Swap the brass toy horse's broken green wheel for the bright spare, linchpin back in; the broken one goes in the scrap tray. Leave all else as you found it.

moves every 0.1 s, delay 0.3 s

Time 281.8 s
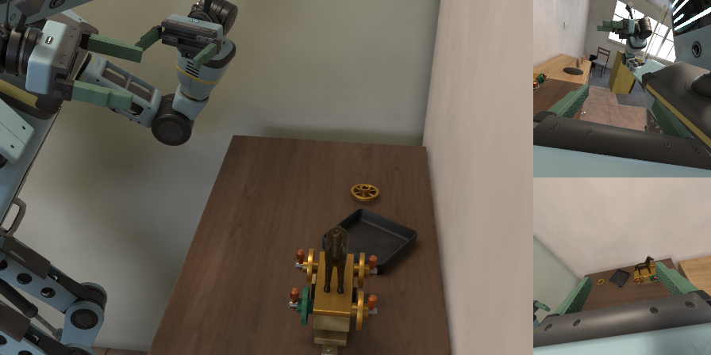C531 R455593471596529506502513401110e381626411 L453620557463506407408490537110e445685625

hold
B500499500
B500496500
B500491500
B500487500
B500483500
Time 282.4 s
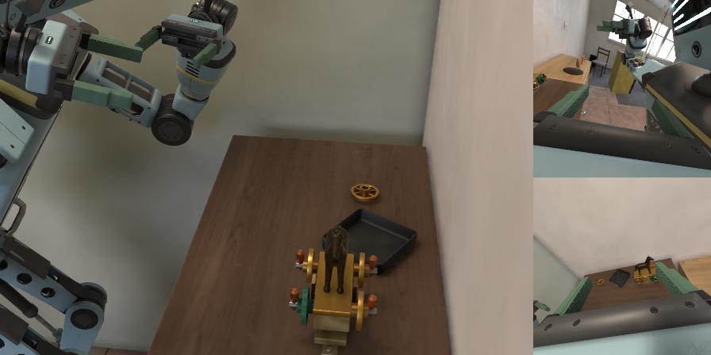C531 R455593471596529506502513401110e381626411 L453620557463506407408490537110e445685625

B501479500
B501476500
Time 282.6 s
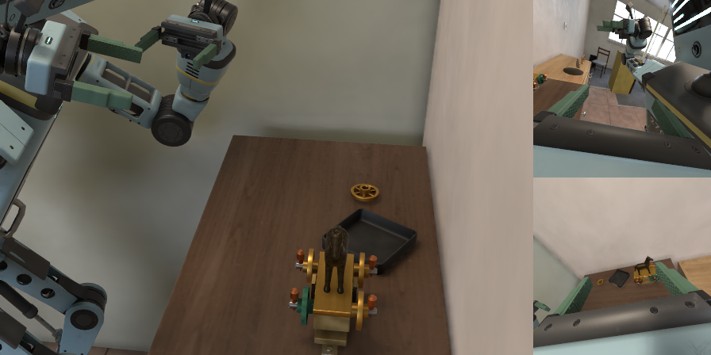C531 R455593470596529506502513401110e381626409 L453620556463506407408490537110e445685623

B500473500
B500470500
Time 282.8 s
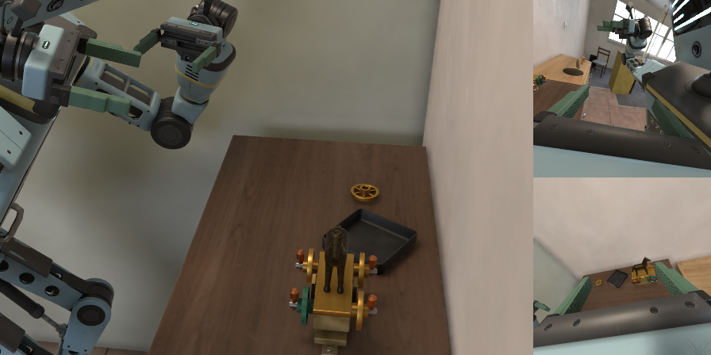C531 R455593465596529506502513401110e381626406 L453620551463506407408490537110e445685619

B501468500
B501466500
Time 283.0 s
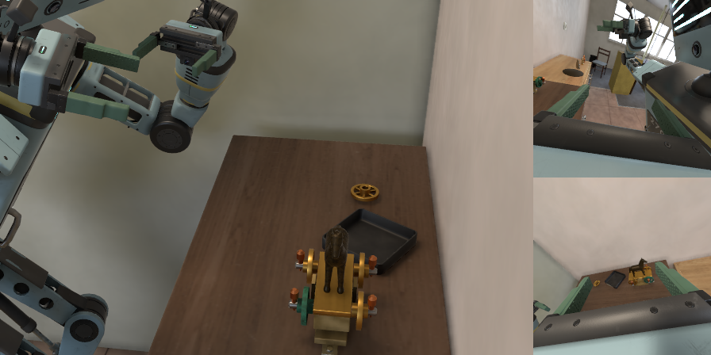C531 R455593462596529506502513401110e381626400 L454620548463506407408490537110e445685614

B501464500
B500463500
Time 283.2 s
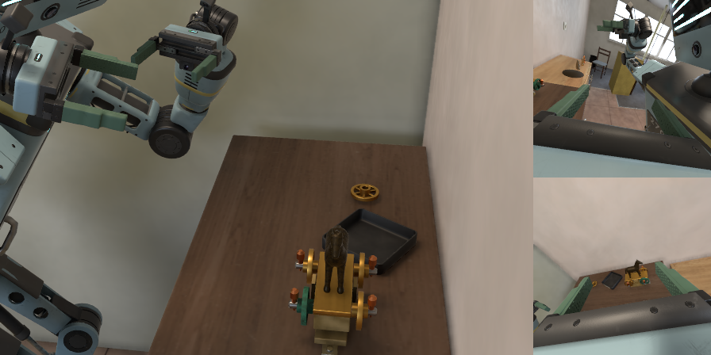C531 R456593455596529506502513401110e382626394 L454620541463506407408490537110e445685608

B500463500
B501464500
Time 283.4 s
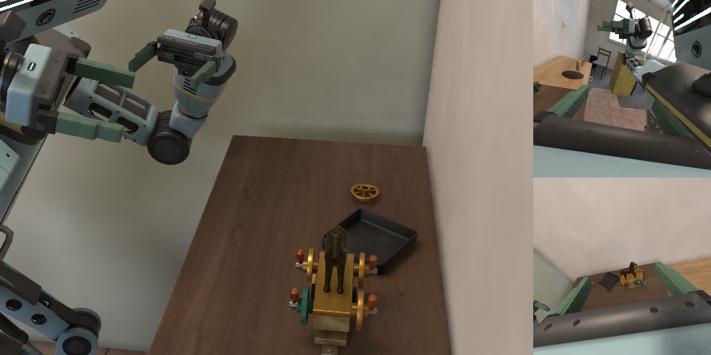C531 R456593448596529506502513401110e382626386 L454620534463506407408490537110e446685600

B501463500
B501464500
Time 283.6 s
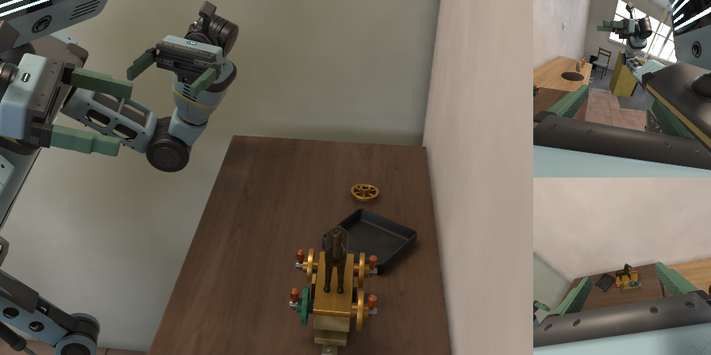C531 R456593438596529506502513401110e382626378 L454620524463506407408490537110e446685592

B501466500
B500468500
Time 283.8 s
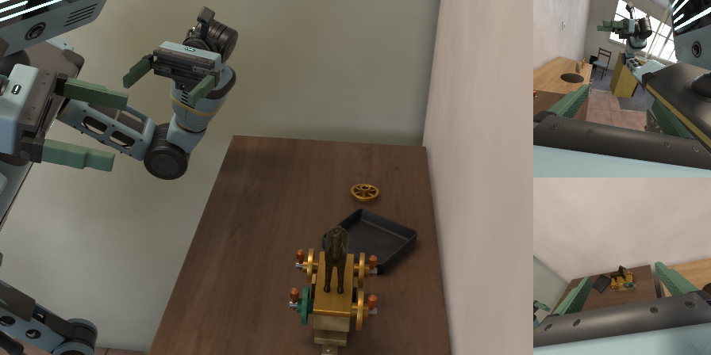C531 R456593431596529506502513401110e382626370 L454620518463506407408490537110e446685584

B500470500
B500473500
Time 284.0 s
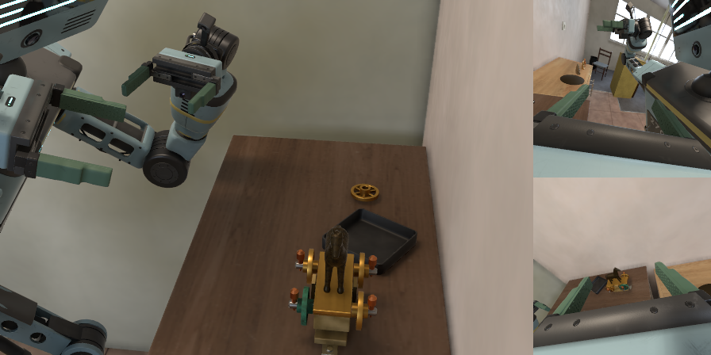C531 R457593421596529506502513401110e383626362 L455620507463506407408490537110e446685575

B501476500
B501479500
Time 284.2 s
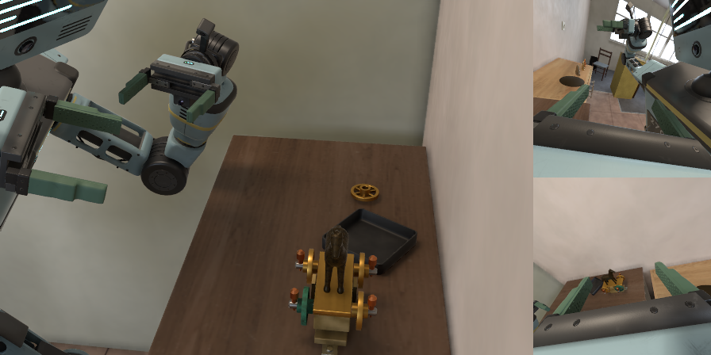C531 R457593414596529506502513401110e383626354 L455620500463506407408490537110e447685568

B500483500
B500487500
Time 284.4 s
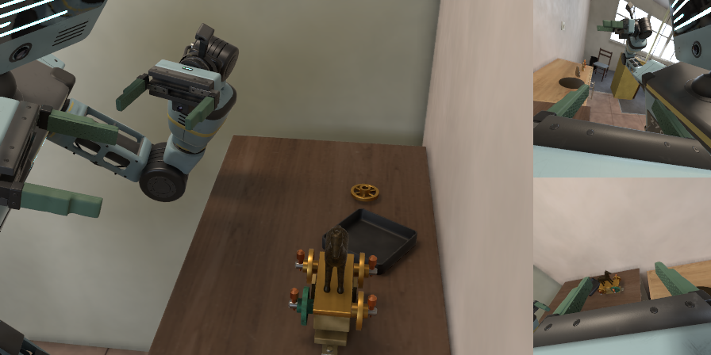C531 R457593408596529506502514401110e383626348 L455620494463506407408490537110e447685562

B500491500
B500495500
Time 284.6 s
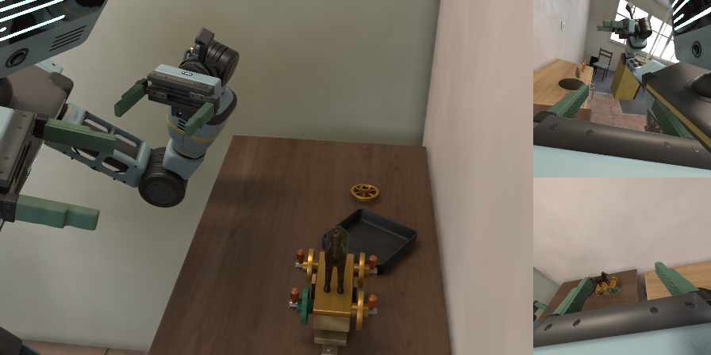C531 R457593404596529506502514401110e384626344 L456620490463506407408490537110e447685557

hold
hold
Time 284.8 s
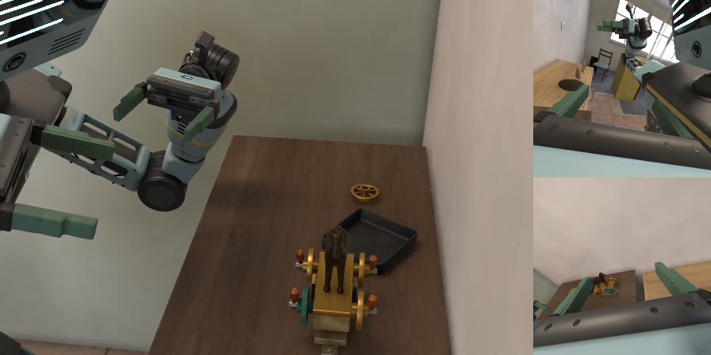C531 R458593400596529506502514401110e384626340 L456620486463506407408490537110e447685554

R505505498500500500460 L504502499501497500462
R511512495500500500460 L510506495501494500500
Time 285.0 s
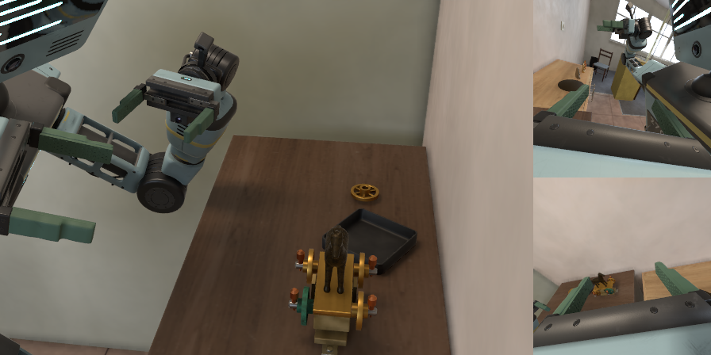C531 R458593398596529506502514401110e384626339 L456620485463506407408490537110e447685553

R521521491500500500460 L517510491502490501500
R529528487500500501460 L523513489503486501500
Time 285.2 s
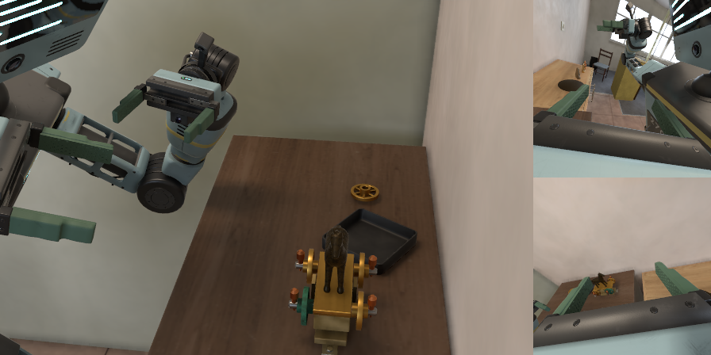C531 R458593399596529506502513401110e384626339 L456620485463506407408490537110e447685553

R533534487500500501460 L526516488504484501500
R534536488500500501465 L526517489504483501500
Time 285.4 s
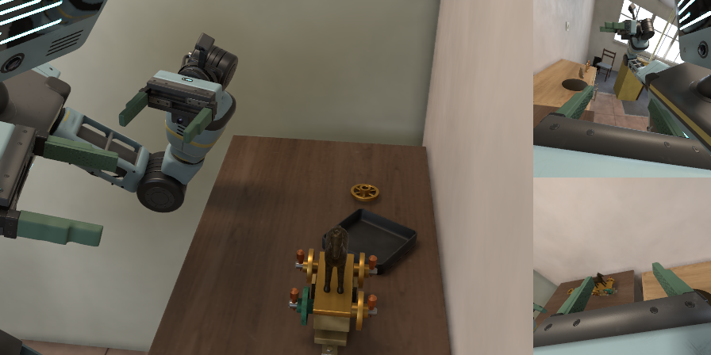C531 R460596398596529506502513401094e387630339 L458621484467507406406490532089e447686554

R534537491500501501500 L525516491504482501500
R534538493500501502500 L524517492504481501500
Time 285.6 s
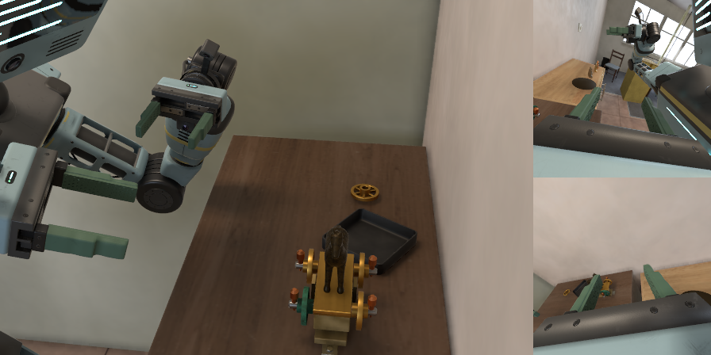C531 R466602395595529506502513401065e394639339 L463624482477509403403488522072e446687555

R534538497500501503500 L523517494504482501500e494507501
R534539501499501505500e505512505 L523516496504482501500
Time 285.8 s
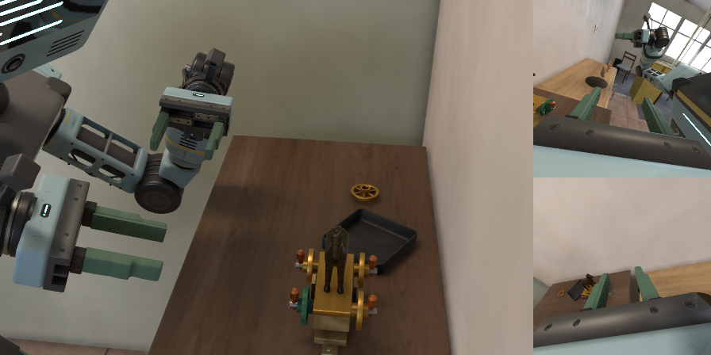C531 R474610392595530506502513401037e399651342 L468628479489512401401487509072e445688556

R532539508499501506500 L522516497504482501500
R530538515499501508500e517499504 L521517499505482502500
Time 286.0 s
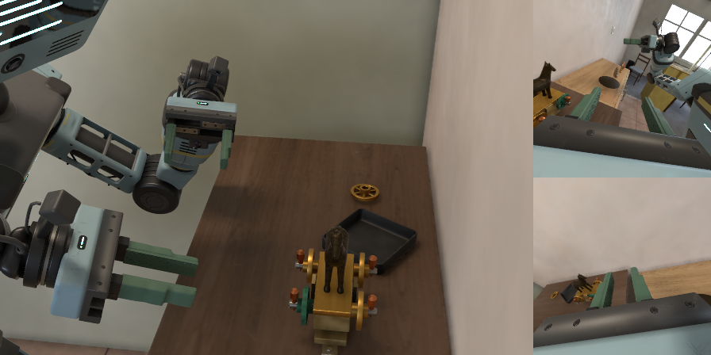C531 R482619390595532506501513401030e401658344 L474631477503516401401486495072e444689558

R527536521499501510500e530503511 L519517501504483502500
R524534527500501511500e540511520 L518517502504483501500
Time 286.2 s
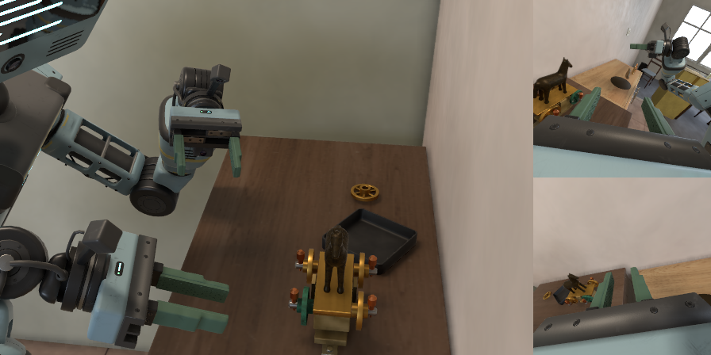C531 R489628390593535505500513401030e402661345 L479635476516519403403486481072e442691557

R519531534499501513500e548513528 L517517504504483501500
R514528541498502515500e553510535 L516517505504482501500
